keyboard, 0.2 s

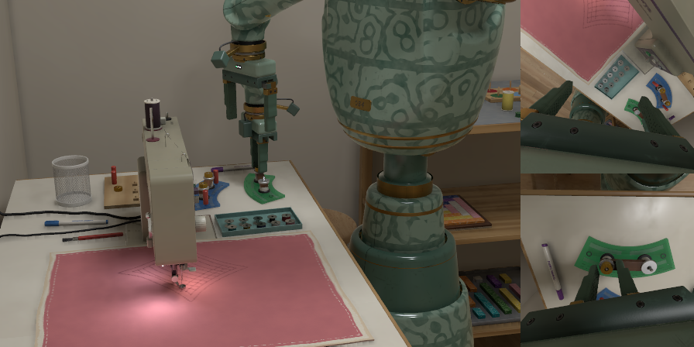R -15 647 1926, -1 100 1, 40 1 -92, 29. L -29 444 1605, 0 100 0, -63 0 78, 110. Base. Camera 696, -1 33 94, 100 2 0

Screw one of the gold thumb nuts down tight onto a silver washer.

R> s1 x26
